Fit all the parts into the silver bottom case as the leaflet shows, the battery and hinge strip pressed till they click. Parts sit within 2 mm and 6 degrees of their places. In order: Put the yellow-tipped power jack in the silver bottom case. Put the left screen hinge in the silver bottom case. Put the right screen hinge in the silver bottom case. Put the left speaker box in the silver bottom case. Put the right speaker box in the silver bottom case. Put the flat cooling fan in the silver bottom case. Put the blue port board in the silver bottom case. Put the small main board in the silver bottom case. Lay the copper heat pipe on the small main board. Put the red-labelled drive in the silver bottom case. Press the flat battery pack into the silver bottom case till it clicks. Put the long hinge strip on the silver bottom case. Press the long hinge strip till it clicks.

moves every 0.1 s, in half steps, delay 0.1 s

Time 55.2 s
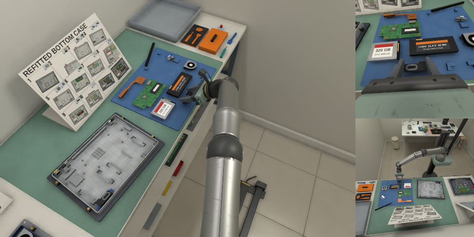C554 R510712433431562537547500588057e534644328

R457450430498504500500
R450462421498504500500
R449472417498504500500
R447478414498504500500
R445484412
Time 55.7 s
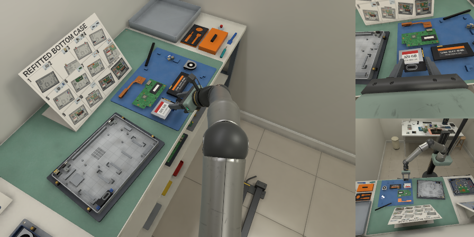C554 R497701411433563540551500586057e527613314

R447488412500502500500
R447494414500504500500
R445498414498504500500
R445506412498504498500
R447512414500504498500
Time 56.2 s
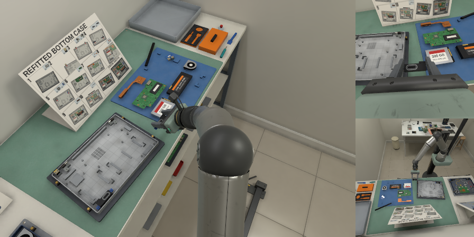C554 R482700387435563542554500584057e523597300

R448524419500504500500e478476472
R455534426498504500500
R470540450
R484540473
R493530491
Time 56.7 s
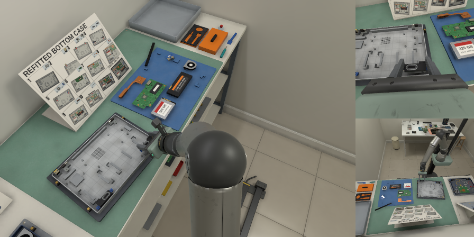C554 R471709371436564544557500582057e518595298

R498516498
R500508500
hold
R500500500
hold
hold
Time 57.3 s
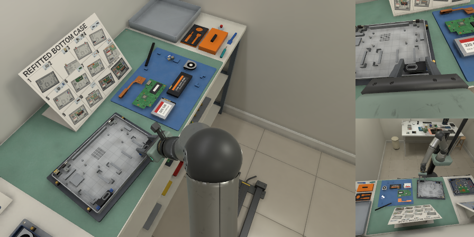C554 R471712370436564544557500583057e518597299

R500504500
R502510500502502500500
R502510500
R500510500
R500510500
R500510500
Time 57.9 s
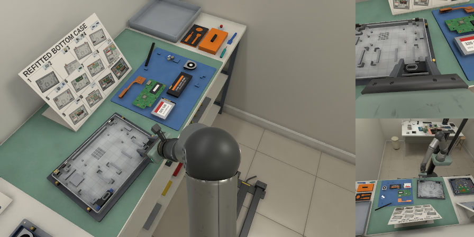C554 R471714370437563545557499582057e517598301

R500508500
R500506500
hold
R500502500
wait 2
R500500500500500500510
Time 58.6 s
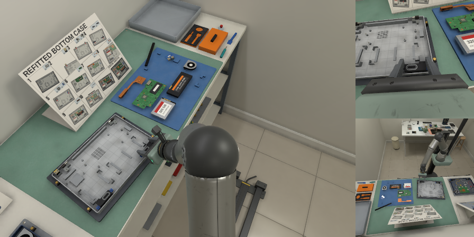C554 R471715370436563545557499582057e517599302

R500500500500500500506
hold
hold
hold
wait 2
R500486500
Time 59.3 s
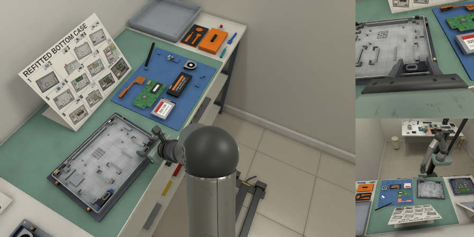C554 R471715370436563545557499582063e517599302

R496470497500496500507
R488460488500480500500
R481460479500466500500
R478468474500460502500
R476478474500460502500
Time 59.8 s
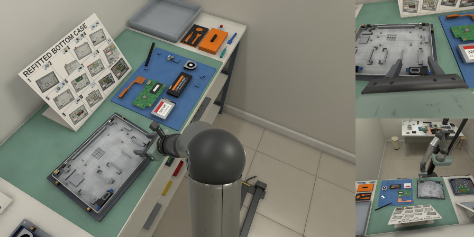C554 R468707367429563533542499591070e519595298

R483488481500470500500
R490494486500480500500
R495498493500490502500
hold
hold
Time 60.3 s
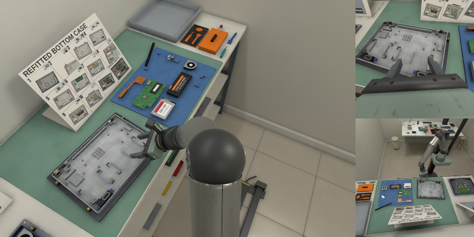C554 R465704363424562518522500598070e519596298

hold
B500498500
B500493500
B500487500
B500480500
B500473500
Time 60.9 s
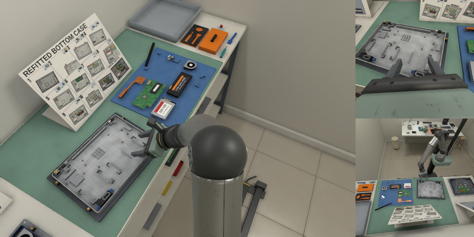C554 R467704367424562518522500598070e522596303

B500467500
B500461500
B500456500
B500451500
B500446500
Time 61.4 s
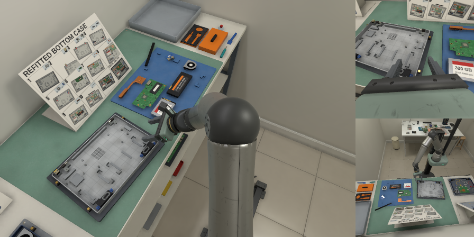C554 R478704388424562518522500597070e532596323

B500442499
B500438499
B500435500
B501432500
B501431500
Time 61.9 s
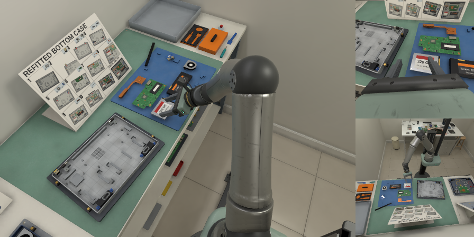C554 R494704419424562518522500597070e548596354

B500430500
B500429500
B500430500
B500431500
B501432499
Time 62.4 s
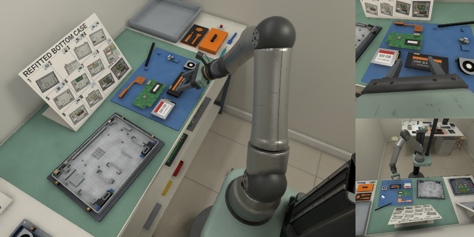C554 R511704450424562518522500597070e567596389

B501434499
B500437500
B500440500
B500444500
B500448500
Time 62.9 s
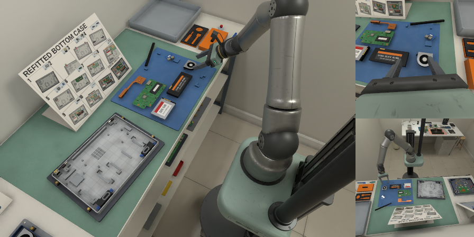C554 R527704482424562518522500597070e583596420

B501453500
B501459500
B500465500
B500471500
B500477500
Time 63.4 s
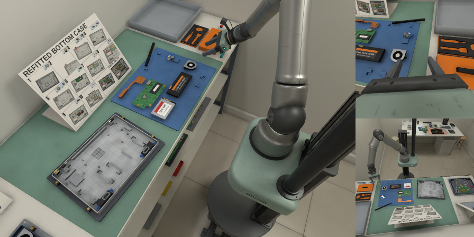C554 R538704503423562518522500597070e593596439

B500484500
B500491500
hold
hold
R495498493500492500500
